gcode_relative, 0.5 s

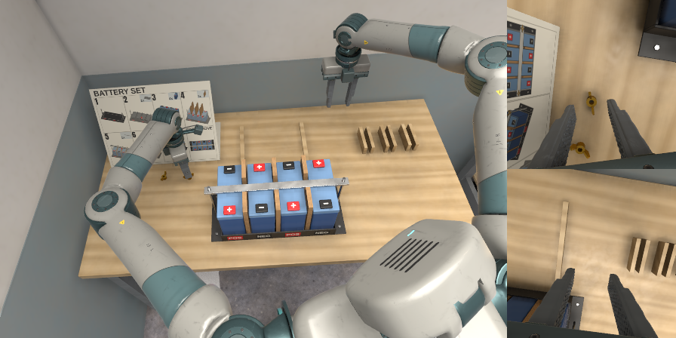R 735 -198 247, 0 0 -100, -18 -98 0, 50. L 737 342 60, 0 0 -100, -99 -12 0, 47. Base. Camera 14 195 1072, 55 -7 -84, -22 -97 -6

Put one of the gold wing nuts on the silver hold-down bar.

T2 G91 G1 X0.1 Y1.9 Z-32.3 A-0.1 B0.1 C0.9 S33.6
